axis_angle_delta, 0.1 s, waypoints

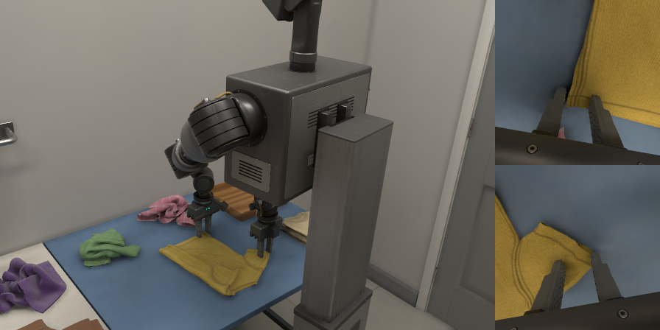R 234 -139 817, 1 0 -100, -4 -100 0, 32. L 468 -77 817, 0 0 -100, 4 100 0, 30. Base. Camera -600 942 1755, 59 -69 -41, -75 -66 4

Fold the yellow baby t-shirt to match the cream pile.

right position: 0.0 0.1 -0.4; rotation: 0.49 0.22 -0.84 0.4; gripper: 2.7
left position: -0.1 0.0 -0.4; rotation: -0.97 0.11 0.23 0.4; gripper: 2.7
base: 0.0 0.0 0.0
